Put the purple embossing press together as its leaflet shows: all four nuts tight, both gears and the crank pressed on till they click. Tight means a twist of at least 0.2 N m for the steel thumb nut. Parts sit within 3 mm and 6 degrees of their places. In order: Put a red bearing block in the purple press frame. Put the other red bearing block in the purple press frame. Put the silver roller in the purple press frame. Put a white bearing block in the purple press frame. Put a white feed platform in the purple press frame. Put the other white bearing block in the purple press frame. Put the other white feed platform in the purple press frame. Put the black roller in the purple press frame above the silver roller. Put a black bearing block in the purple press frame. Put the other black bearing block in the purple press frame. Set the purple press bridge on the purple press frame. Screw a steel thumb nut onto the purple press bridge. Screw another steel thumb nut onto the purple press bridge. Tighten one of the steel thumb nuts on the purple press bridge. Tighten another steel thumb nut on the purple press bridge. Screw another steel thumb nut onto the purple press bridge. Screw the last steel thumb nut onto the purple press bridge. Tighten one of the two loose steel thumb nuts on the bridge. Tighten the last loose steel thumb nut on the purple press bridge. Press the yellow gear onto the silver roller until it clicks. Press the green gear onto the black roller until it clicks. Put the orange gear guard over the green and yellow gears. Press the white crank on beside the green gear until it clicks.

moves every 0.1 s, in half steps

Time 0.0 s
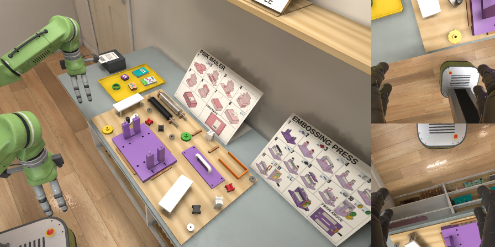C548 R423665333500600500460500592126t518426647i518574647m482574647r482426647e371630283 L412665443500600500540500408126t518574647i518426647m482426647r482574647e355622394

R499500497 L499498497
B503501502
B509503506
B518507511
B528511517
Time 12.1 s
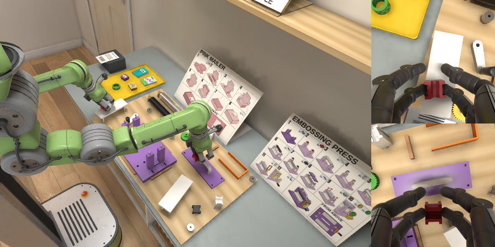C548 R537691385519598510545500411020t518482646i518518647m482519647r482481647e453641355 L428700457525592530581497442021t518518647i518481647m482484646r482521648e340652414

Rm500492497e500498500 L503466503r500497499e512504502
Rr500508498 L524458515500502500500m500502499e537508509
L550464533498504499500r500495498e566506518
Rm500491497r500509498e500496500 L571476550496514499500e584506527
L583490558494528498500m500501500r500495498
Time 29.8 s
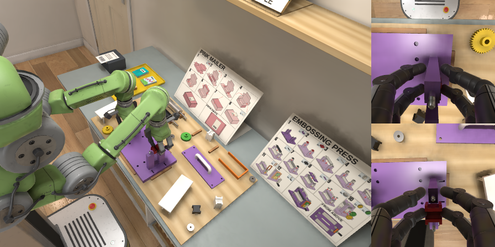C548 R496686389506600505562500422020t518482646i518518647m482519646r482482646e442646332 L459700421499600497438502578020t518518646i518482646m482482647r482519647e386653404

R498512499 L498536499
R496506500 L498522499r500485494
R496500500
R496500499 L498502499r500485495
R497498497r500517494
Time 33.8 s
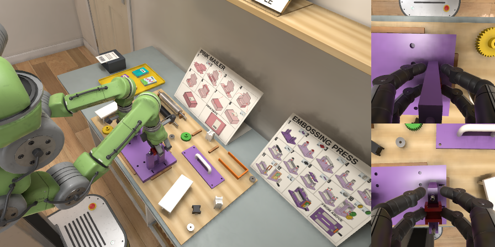C548 R495687389515598513562501422020t518482646i518518647m482518646r482482646e437651327 L459707421499600497438502578020t518518646i518482646m482482647r482518646e385656404

Lm500518494
R498502499m500482494 Lr500484494
R498522499497500503500 Lr500484495
R500544500495500507500
R502556501491500512500
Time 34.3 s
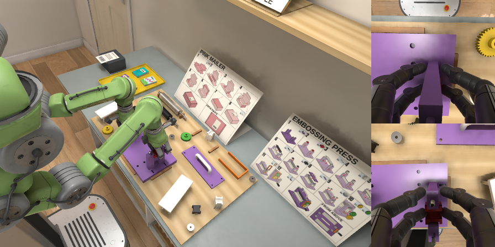C548 R495694389511599510562501422020t518482646i518518647m482518647r482482646e438652328 L459707421499600497438502578020t518518646i518482646m482482647r482519647e385656404

R500556500489500513500m500481493r500519493
R500556500489498513500
R500552500491498514500
R500538500492500510500 Lr500484494
R500522500495502507500
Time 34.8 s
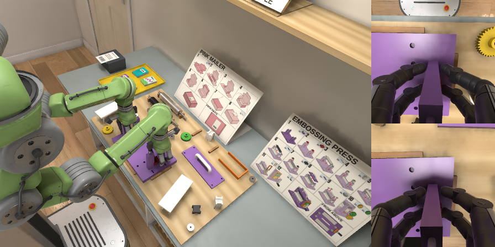C548 R496707389500600500563500422020t518482646i518518647m482518647r482482646e443654333 L459707421499600497438502578020t518518646i518482646m482482647r482518647e385656404

hold
hold
Rm500481492
hold
Rt500497500i500503500m500484493r500516493 Lt500503501i500497500m500514494r500487494
R498502499t500491500i500508500m500491494r500510495 L498502499t500509501i500491500m500508495r500493495
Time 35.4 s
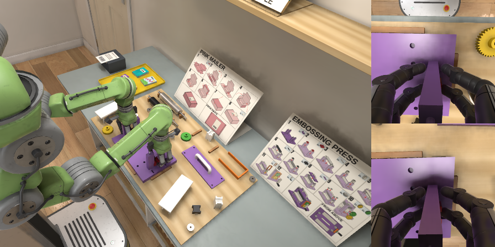C548 R496707389499600500562501422023t518480647i518520647m482518646r482482646e443654333 L459707421499600497438502578023t518520647i518480646m482482647r482519646e385656404

R498504499t500490500i500510500m500495495r500506495 L498504499t500511500i500490500m500504495r500497495
Rm500496496r500504496 Lm500502496r500499497
Rm500498497r500502497 Lt500503500m500500498r500500498
Rm500499499r500501499 Lm500499499r500502500
Rm500501500r500499500 Lm500497500r500503501
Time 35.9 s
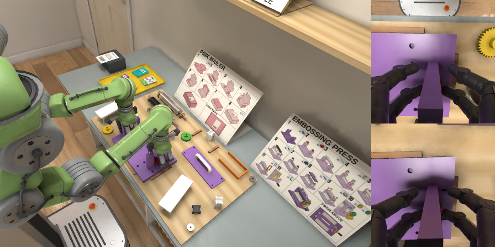C548 R496708389499600500562501422041t518472647i518529647m482520643r482480644e443654333 L459708421499600497438502578041t518529647i518471647m482480643r482521644e385656404

Rm500502501r500498501 Lm500496501r500505501
Rm500503501r500496501 Lm500494502r500507502
Rm500505502r500494502 Lm500494503r500506502
Rm500506502r500494502 Lm500495502r500504502
Rm500505502r500495502
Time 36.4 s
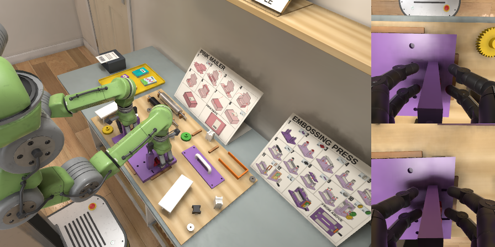C548 R496708389499600500562501422041t518472647i518529647m482526646r482474646e443654333 L459708421499600497438502578041t518529647i518471647m482472646r482529646e385656404

hold
hold
R498478499m500501500 L498498499
R498456499 L498496499
R498442499
R498438499 L499494497
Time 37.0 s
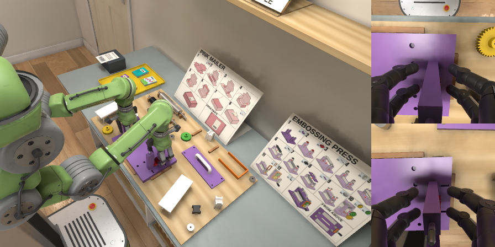C548 R496700389499600501562501422041t518472647i518529647m482528647r482472647e444651334 L459707421499600497438502578041t518529647i518471647m482471646r482529647e385656404

R499430502 L499474497
R503426503 L498452499
R513426511 L498436499
R523436519497500501500 L502428501
R537458533498500499500 L513422511500500500500
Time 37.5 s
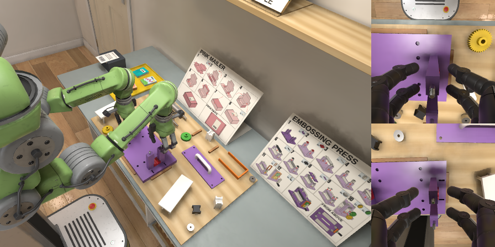C548 R498682391499600500562501422041t518472647i518529647m482528647r482472647e448641338 L459695421500600497438502578041t518529647i518471647m482471646r482529647e386650404

R552480545 L527418525503496499500
R562500552498508495500 L544424537503482497500
R565510556496518492500 L557432547503466497500
R564512558497526490500 L564444551504446495500
R566508558499534487500 L566456552505430493500
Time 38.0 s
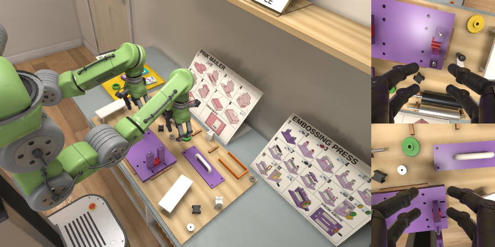C548 R515682405502600496553496415041t518472647i518529647m482528647r482472647e462638353 L472676431502600500421502561041t518529647i518471647m482471646r482529647e400637409

R567498555500542483500 L560472550504422495500
R565486549501550481500 L552484551501420496500
R560470539501558479500 L543488558499420497500
R552454528502562477500 L537486569496428499500
R538446507505562476500 L529482577496454500500
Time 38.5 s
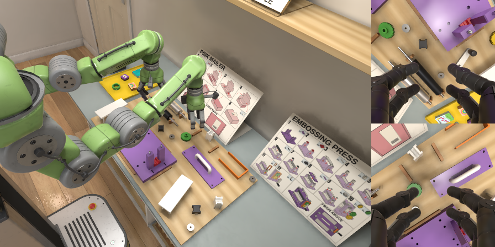C548 R532676417515598491507490401041t518472647i518529647m482528647r482472647e472633367 L485671447502600501400502495041t518529647i518471647m482471646r482529647e414627418

R521450489506554479500 L520484573497482503500
R506466477506538485500 L510500553497494501500
R499484474503522492500 L504516529
R496494482499510497500 L500516511
L499506502
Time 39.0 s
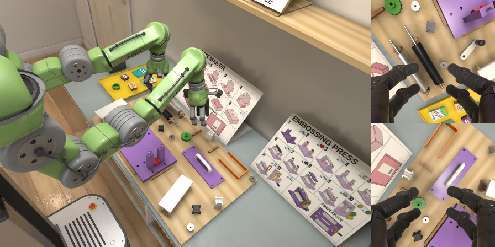C548 R535669413523597488476494403041t518471647i518529647m482528647r482472647e471632366 L489671459500600498401500486041t518529647i518471647m482471646r482529647e421623425

R499498497500500500500 Le508516503
hold
R498500499 L498498499500500500500
hold
L497500497
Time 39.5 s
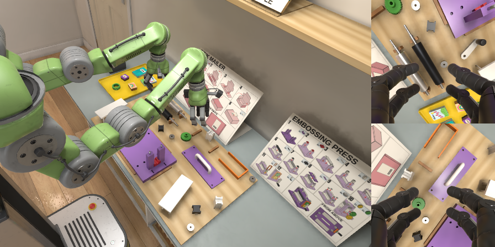C548 R535669413523597488475494403041t518471647i518529647m482528647r482472647e472632366 L489672460501600499401501486041t518529647i518471647m482471646r482529647e421624425

R496506499e503498503 L497508497e506516502
R498520499e503522503 L499520497e508528503
R499534497e503542503 L498534499e506538502
R499544497e503550503 L498546499e505546504
R498554499e501554503 L498554499e504554501
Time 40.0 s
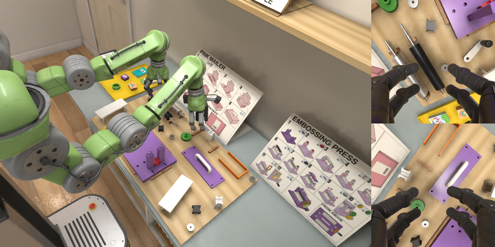C548 R535678413523597488475494403041t518471647i518529647m482528647r482472647e472640366 L489681459501600499401500486041t518529647i518471647m482471646r482529647e421632425

R498562499e502558501 L498560499e504558501
R498556499e502554501 L498556499e504554501
R497548497e502550501 L496548499e504548501
R499544497e502546501 L497544497e504546501
R499544497e503546503 L499544497e504546501
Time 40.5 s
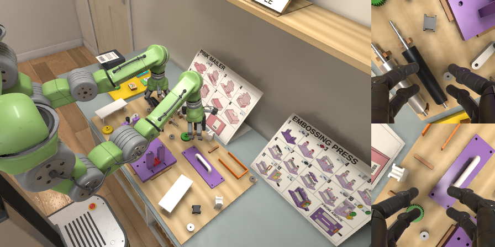C548 R535692413523597488475494403041t518471647i518529647m482528647r482472647e471654366 L489695459501600499401500486041t518529647i518471647m482471646r482529647e421647425

R498542499e503544503 L498542499e506544502
R498532499e503538503 L498534499e505538504
R498520499e503524503 L498520499e506526502
hold
hold
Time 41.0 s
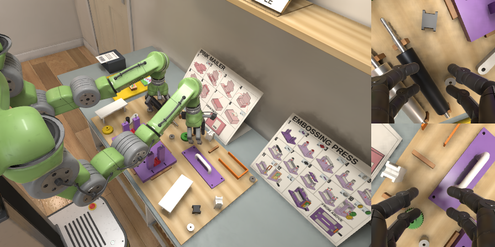C548 R535698413523597488475494403041t518471647i518529647m482528647r482472647e472662366 L489701459501600499401500486041t518529647i518471647m482471646r482529647e421655425

hold
hold
hold
R514498509499510497500t500501500i500498500m500499500r500502500 L512494513500494500500
R531496520500520494500t500506499i500491498m500492498r500509498 L526488527500486500500
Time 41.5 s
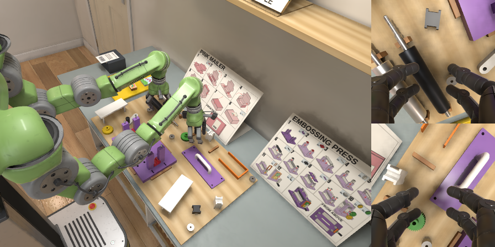C548 R536698414523596487472494404041t518472647i518528647m482528647r482472647e473661367 L490701460501600499401500484041t518529647i518471647m482471646r482529647e422654426

R545496529500536489500t500502500i500498500m500498500r500501500 L538490546502472501500
R551500534499550485500 L543498558502458501500
R557502536499548485500 L541506562503448499500
R559502537500536487500 L536516558503446499500
R547504528502524490500 L528520545503458499500
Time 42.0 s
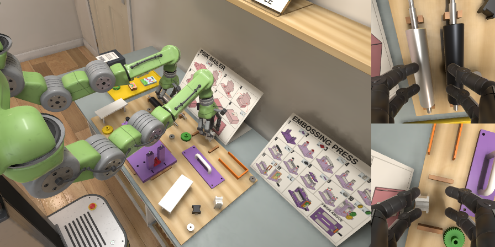C548 R552699424526593475437497422036t518474646i518526647m482526646r482474647e483650380 L502702477499600499416499445041t518529647i518471647m482471646r482529647e434644436

R532510518502516490500 L524516528501472498500
R515508506502508494500 L513510511501486498500
Re507488505 L503502503e507518505
Le500524500
hold
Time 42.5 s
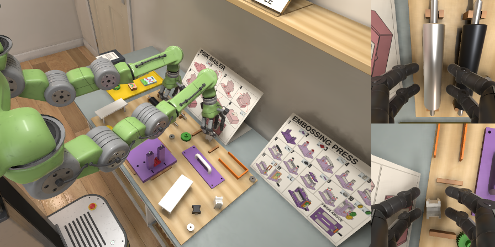C548 R556700425528593475433500425036t518474646i518526647m482526646r482474647e487644383 L504705479499600499422499438041t518529647i518471647m482471646r482529647e438643440

R497498497
hold
L497498497
R496498494
hold
